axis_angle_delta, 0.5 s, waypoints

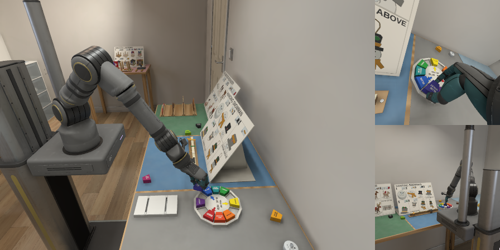R 526 -146 843, 10 15 -98, 82 -58 -1, 16, tips 13 18 105, 13 56 105, 6 37 54. Base. Camera 484 -692 1386, 0 88 -47, 100 -2 -2

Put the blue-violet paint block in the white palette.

position: 1.2 -1.1 -1.3; rotation: -0.30 0.19 0.94 3.9; gripper: 0.1; thumb: 0.1 1.5 -0.3; index: 0.2 -1.4 -0.4; middle: 0.0 0.0 0.0
base: 0.0 0.0 0.0
